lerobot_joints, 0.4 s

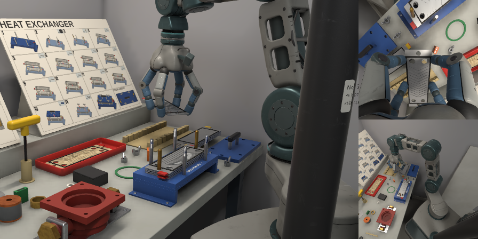R joints 26 -42 11 96 0 72 -27, 566 30 126, 1 0 -100, 74 68 0, 81, tips 0 -50 157, 51 0 157, 0 50 157, -50 0 157. Torso joints 526. Base. Camera -356 491 369, 85 -45 -26, -46 -89 5
{"j1.pos": 25.9, "j2.pos": -42.1, "j3.pos": 11.0, "j4.pos": 96.4, "j5.pos": 0.3, "j6.pos": 72.2, "j7.pos": -26.8, "grip.pos": 51, "thumb_x.pos": 0.0, "thumb_y.pos": -50.0, "thumb_z.pos": 156.7, "index_x.pos": 50.5, "index_y.pos": 0.0, "index_z.pos": 157.2, "middle_x.pos": 0.0, "middle_y.pos": 50.5, "middle_z.pos": 157.0, "ring_x.pos": -50.1, "ring_y.pos": 0.0, "ring_z.pos": 157.1, "t1.pos": 526.3, "forward.pos": 0.0, "left.pos": 0.0, "turn_left.pos": 0.0}

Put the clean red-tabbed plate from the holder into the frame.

{"j1.pos": 20.6, "j2.pos": -48.6, "j3.pos": -7.6, "j4.pos": 118.0, "j5.pos": -0.3, "j6.pos": 69.4, "j7.pos": 12.3, "grip.pos": 41, "thumb_x.pos": 0.0, "thumb_y.pos": -37.8, "thumb_z.pos": 154.5, "index_x.pos": 30.5, "index_y.pos": 0.0, "index_z.pos": 153.2, "middle_x.pos": 0.0, "middle_y.pos": 29.8, "middle_z.pos": 152.3, "ring_x.pos": -29.8, "ring_y.pos": 0.0, "ring_z.pos": 152.9, "t1.pos": 526.3, "forward.pos": 0.1, "left.pos": 0.0, "turn_left.pos": 0.0}
